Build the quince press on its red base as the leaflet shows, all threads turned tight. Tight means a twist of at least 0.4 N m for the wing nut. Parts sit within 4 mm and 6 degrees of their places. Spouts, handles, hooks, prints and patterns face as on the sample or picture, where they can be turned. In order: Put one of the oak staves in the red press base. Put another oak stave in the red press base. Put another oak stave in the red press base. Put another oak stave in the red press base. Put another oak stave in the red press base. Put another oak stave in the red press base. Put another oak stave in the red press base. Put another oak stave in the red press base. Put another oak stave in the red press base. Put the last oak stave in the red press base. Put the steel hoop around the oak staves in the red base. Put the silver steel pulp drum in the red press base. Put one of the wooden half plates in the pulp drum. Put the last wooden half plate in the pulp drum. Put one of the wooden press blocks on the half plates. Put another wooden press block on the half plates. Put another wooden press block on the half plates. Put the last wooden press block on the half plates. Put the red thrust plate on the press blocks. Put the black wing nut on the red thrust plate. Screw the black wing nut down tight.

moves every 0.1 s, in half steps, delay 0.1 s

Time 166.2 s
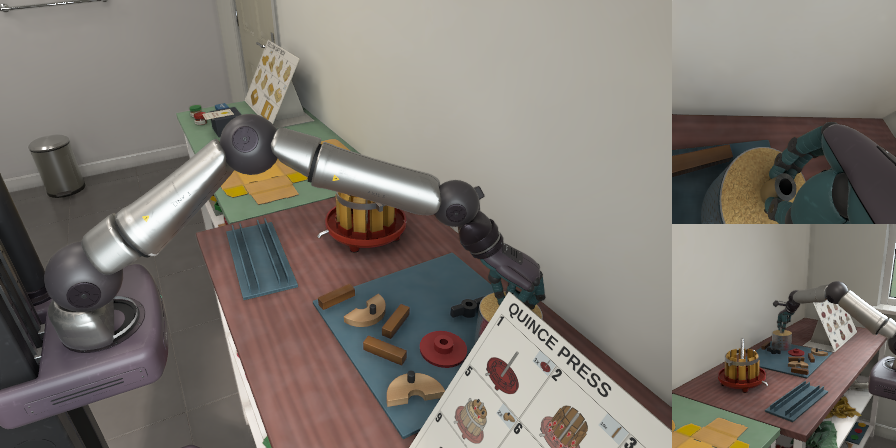C531 R569651425502600504595499469016t516531624i525561625m509564625r490542557l478541552e457576444

hold
R498510496
R498510496
R498512496
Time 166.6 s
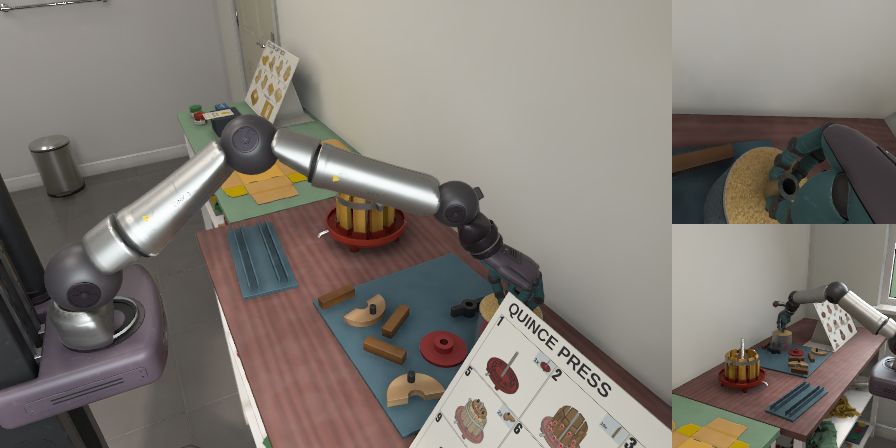C531 R569652426502600504595499469013t516533624i525560624m502563624r490542556l478542551e457576444

hold
R498514496
hold
R498514496
R498516496t502537481m503479490
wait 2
R498512496
R498508496
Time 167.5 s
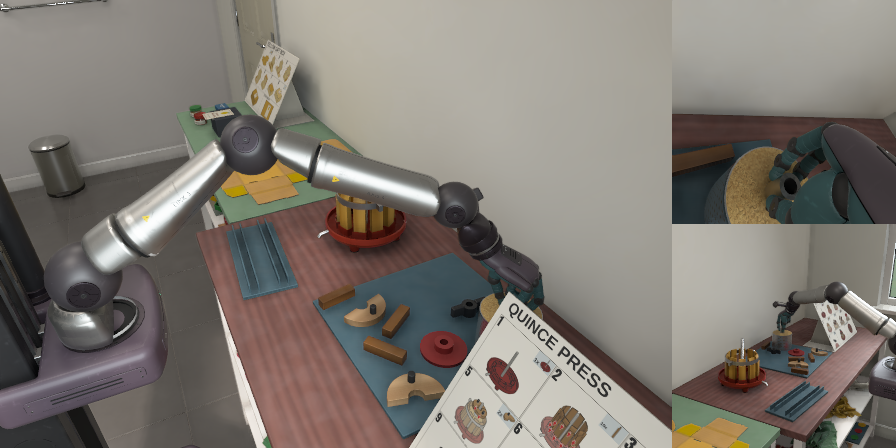C531 R569652426502600503595499469013t516533623i525559624m501563624r490542556l478542551e457577444

R498506496
R498504496500500502500t501537481i495484494m504478489
R498500496
R498498496
R498496496
hold
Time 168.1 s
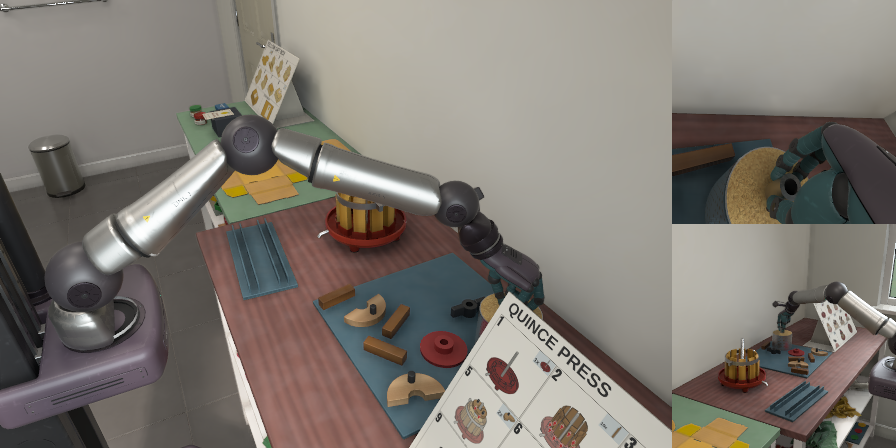C531 R569652426502600503595500469013t515533623i523560624m501563625r490542556l478542551e457576444

R498494496
R498492496t501537481i498482493m504477488
hold
R500490496
R500488498
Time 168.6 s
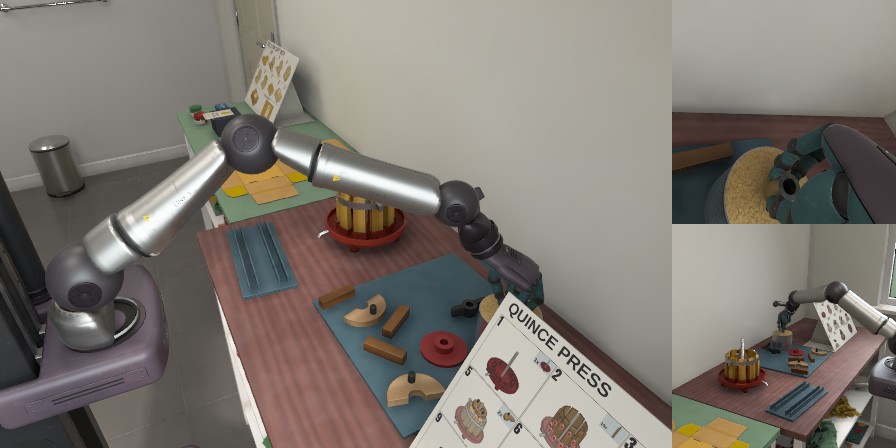C531 R569652425501600503595500469013t516533623i525559625m503564625r490542556l478542551e456576444

R500486500
hold
R498484500
R498482500
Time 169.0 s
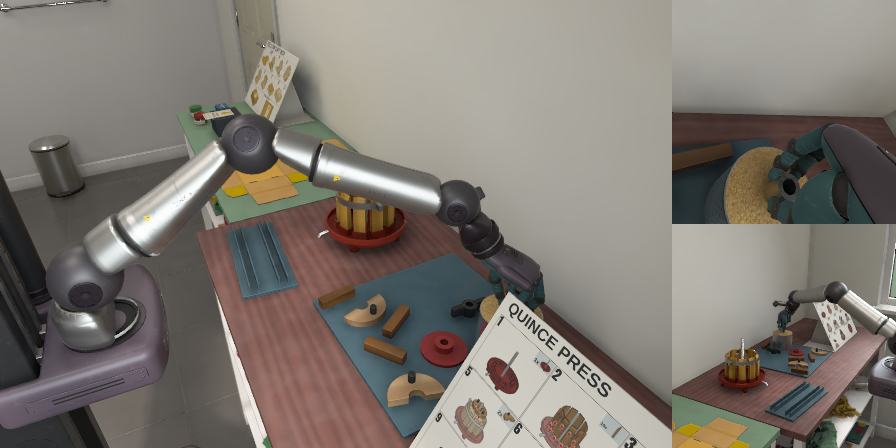C531 R569651425501600503595500469013t514533623i526558624m504564625r490542556l478542551e456576444

R498482500
R498482500
R498482500
hold
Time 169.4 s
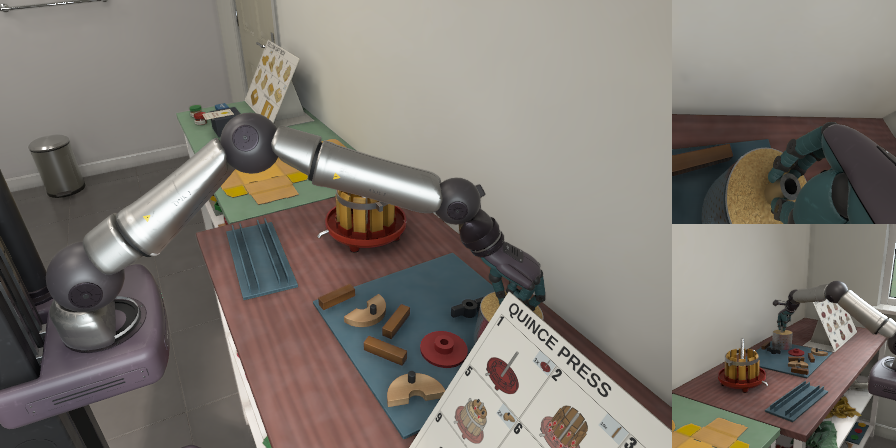C531 R569650425501600504595500469013t510534623i525557624m504566626r490542556l478542551e456575444

R498486498
Rt509536482i495485493m500473485
hold
hold
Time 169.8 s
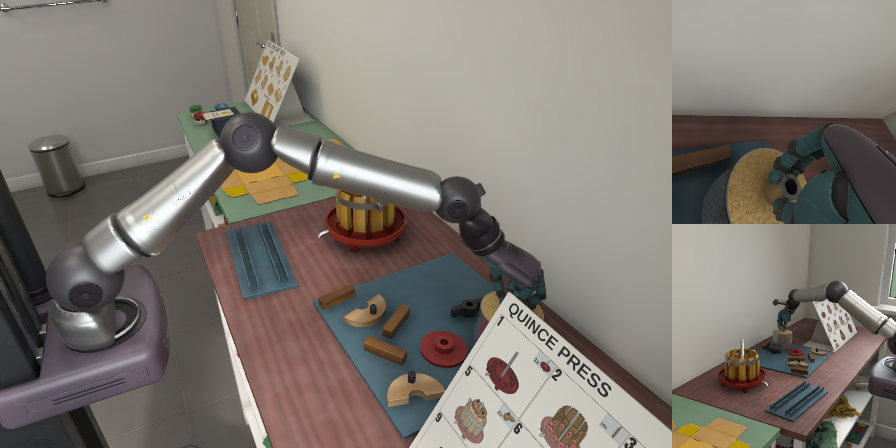C531 R569650425501600504595500469013t507534623i524556624m508567627r490542556l478542551e456575444

Rt514537481i498490495m494476488
hold
R498500496t509536482i499492496m495474487
R495516494t507522487m501486494
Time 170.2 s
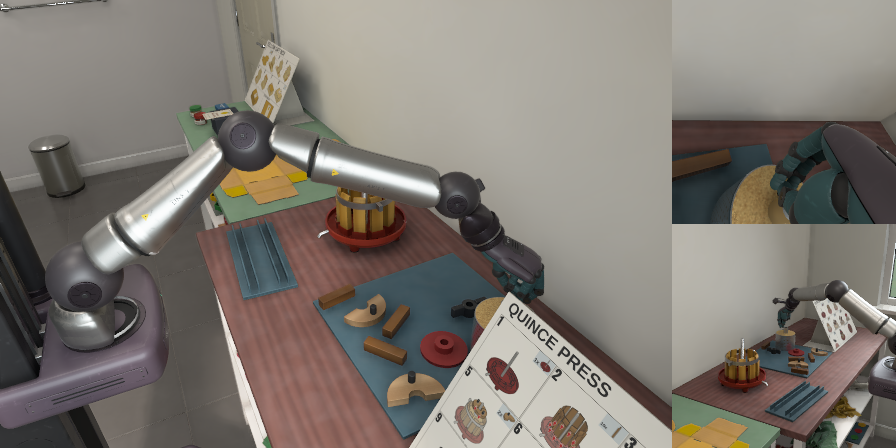C531 R569648426502600504595499469000t512549618i522551621m504554621r490542556l478542551e456575444

R496518496r500501500
R496516498t502491507i502506504m502508504r500498510l501497509
R496512500t502492506i502505504
R496510498t502474505i502518503m500515502
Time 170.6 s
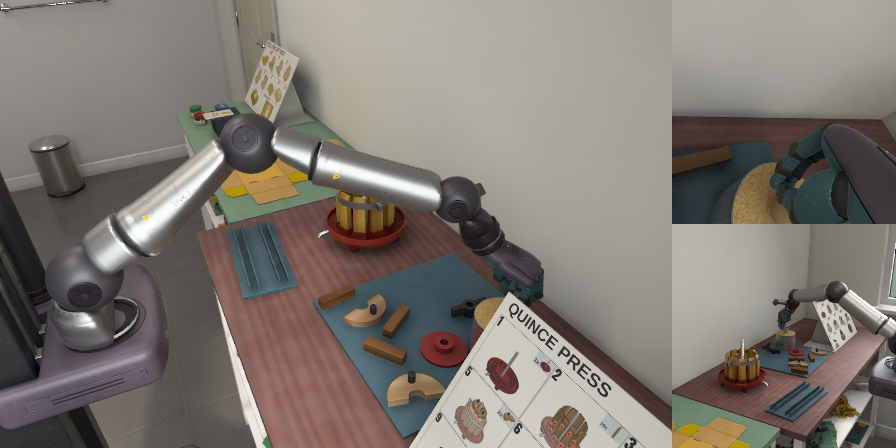C531 R569650425502600503595500469000t513548621i523554624m507558624r490541561l479539555e456575444

R496506498t501472502i502518501m500515501l500500502
Ri500516500m500511500
Rt500490500
Rt500498500
